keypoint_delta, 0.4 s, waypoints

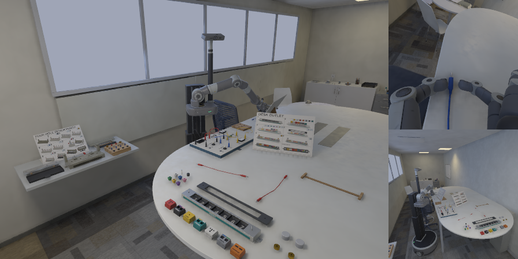R 824 774 2628, 63 64 45, 71 -23 -67, 20, tips 0 -23 158, 30 125 157, 0 21 160, -30 124 157. Base. Camera 798, -1 35 94, 100 2 0

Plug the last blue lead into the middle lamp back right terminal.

R500512499508497493494501506t500505500i500500500m500496500r500500500 B500500500
